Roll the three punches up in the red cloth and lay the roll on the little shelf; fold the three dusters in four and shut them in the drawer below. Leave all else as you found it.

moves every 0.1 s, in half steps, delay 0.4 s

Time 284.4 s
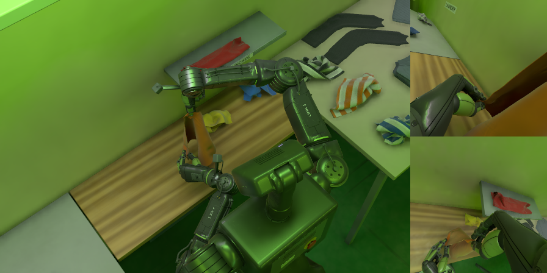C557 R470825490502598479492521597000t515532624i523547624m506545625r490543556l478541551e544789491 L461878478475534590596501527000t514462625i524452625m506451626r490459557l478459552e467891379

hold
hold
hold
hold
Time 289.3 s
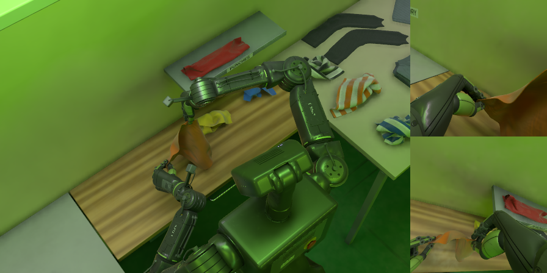C557 R468831485492598482466514593000t515532624i523547624m506545625r490543556l478541551e552792495 L443873464502556583598516487000t514462625i524452625m506451626r490457556l478458551e437881358

R503512483503486511500 L475472470483526509500
R505512482501486510500 L478474469483526509500
R505512482501486510500 L478472469483524509500
R504512481503484511500 L481472469482524508500
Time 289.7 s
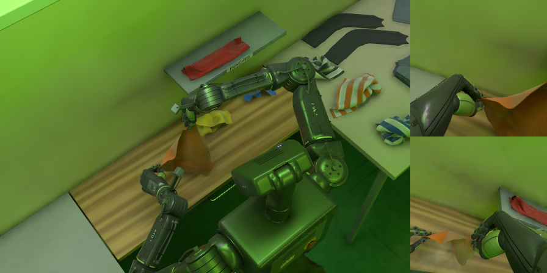C557 R468834482487598483455509589000t515532624i523547624m506545625r490543556l478541551e555795497 L437868458513567573593519467000t514462625i524452625m506451626r490457556l478458551e423868349

R506512481503484511500 L484468471482526508500
R506512481501486510500 L486468472483526509500
R506512481501486510500 L489468471483526509500
R506510478502484508500 L489468471482524508500
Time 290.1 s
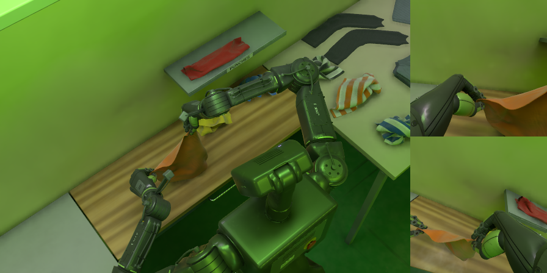C557 R468837478482597484445504584000t515532624i523547624m506545625r490543556l478541551e559799498 L432863451520577561583519448000t514462625i524452625m506451626r490457556l478458551e415854341

R507512479504484509500 L491468472482524508500
R507512479503486511500 L495468472483526509500
R508512477501486510500e519512504 L498466471483526509500
R508512477501486510500 L500466472483524509500
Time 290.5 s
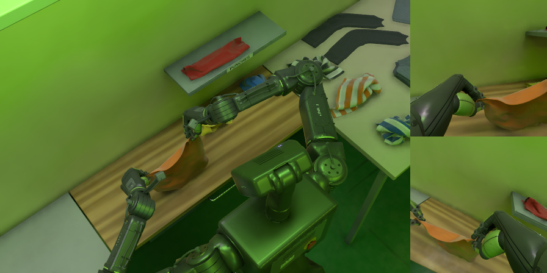C557 R468840474477596483436499577000t515532624i523547624m506545625r490543556l478541551e563802499 L429857444525585546571516431000t514462625i524452625m506451626r490457556l478458551e411842335

R509510480502486508500 L502468476484522507500
R508510482502488508500 L505472480485520506500
R508506486501490507500 L506478481488516505500
R507504488500492504500 L507482483493512505500
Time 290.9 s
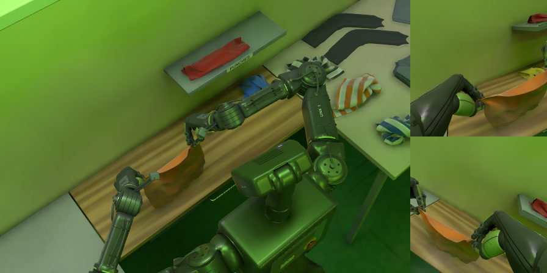C557 R469843469472594482429492570000t515532624i523547624m506545625r490543556l478541551e566805500 L428851437526592530556511418000t514462625i524452625m506451626r490457556l478458551e409834333

R507500492 L506490490496506503500
hold
R503498499
L502498501
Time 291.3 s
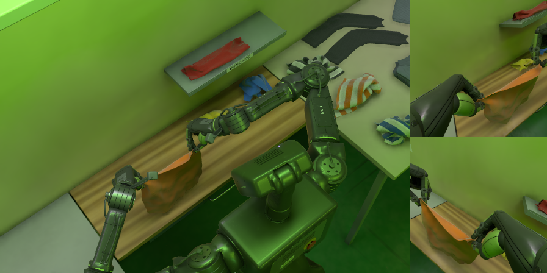C557 R470845466469593481424488564000t515532624i523547624m506545625r490543556l478541551e569808501 L428846433526595519545506411000t514462625i524452625m506451626r490457556l478458551e408831333

hold
hold
hold
hold
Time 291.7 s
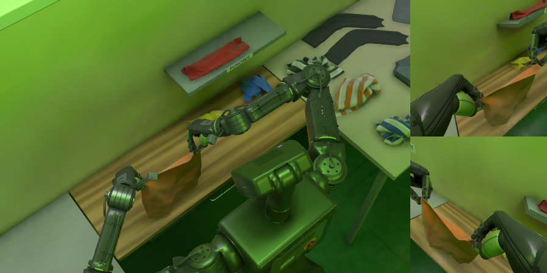C557 R470845466469593481424488564000t515532624i523547624m506545625r490543556l478541551e569808501 L429846432526595518545505411000t514462625i524452625m506451626r490457556l478458551e408831333

hold
hold
hold
hold
